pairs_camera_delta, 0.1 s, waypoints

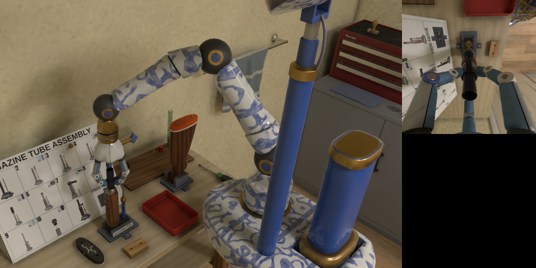R -276 139 1360, -7 84 54, 25 54 -81, 26, tips 0 -21 146, 19 11 146, -18 10 146. Base. Camera 1095, 7 -84 -54

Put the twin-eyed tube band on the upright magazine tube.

position x=-1 y=+12 z=+9 rotation rx=+0.1 ry=-0.8 rz=-0.5 grip=-15 thumb thumb_x=+0 thumb_y=+9 thumb_z=-4 index index_x=-11 index_y=-6 index_z=-5 middle middle_x=+11 middle_y=-8 middle_z=-5 | base forward=+0 left=+0 turn_left=+0.0
